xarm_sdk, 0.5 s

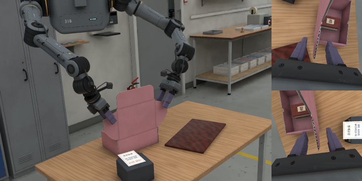R 551 14 982, -15 49 -86, 96 29 0, 50. L 465 296 981, 16 -56 -81, -96 -28 1, 50. Base. Camera 1877 -239 1502, -92 27 -28, 29 95 -6
right.set_servo_cartesian([551.5, 14.5, 981.9, -179.8, -30.8, 106.9])
right.set_gripper_position(452)
left.set_servo_cartesian([465.3, 296.3, 980.6, 179.3, -35.9, -73.1])
left.set_gripper_position(456)
base.move(0.0, 0.0, 0.0)

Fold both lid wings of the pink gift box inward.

right.set_servo_cartesian([550.4, 18.0, 975.0, -179.8, -31.0, 107.0])
right.set_gripper_position(116)
left.set_servo_cartesian([466.3, 292.7, 974.1, 179.4, -36.0, -73.2])
left.set_gripper_position(116)
base.move(0.0, 0.1, 0.0)
